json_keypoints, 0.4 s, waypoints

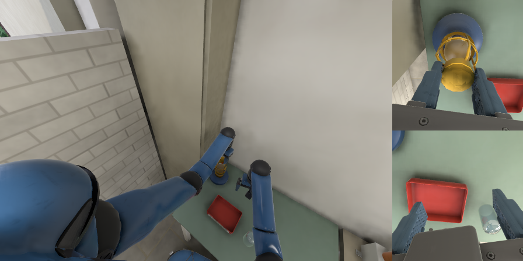R 500 -109 196, 0 0 -100, 0 -100 0, 94. L 644 60 211, 0 0 -100, -45 -89 0, 42. Base. Camera 109 30 927, 69 27 -68, 36 -93 0
{"right": {"points": [499.8, -109.4, 316.3, 499.8, -52.4, 196.3, 499.9, -166.4, 196.3]}, "left": {"points": [643.3, 60.3, 331.0, 629.6, 32.3, 211.1, 657.5, 88.0, 211.0]}, "base": [0.0, 0.0, 0.000]}

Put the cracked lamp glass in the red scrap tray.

{"right": {"points": [503.3, -102.8, 315.1, 504.2, -45.0, 195.5, 506.3, -159.0, 194.8]}, "left": {"points": [627.1, 66.9, 392.3, 619.6, 42.3, 272.2, 642.8, 89.5, 272.6]}}
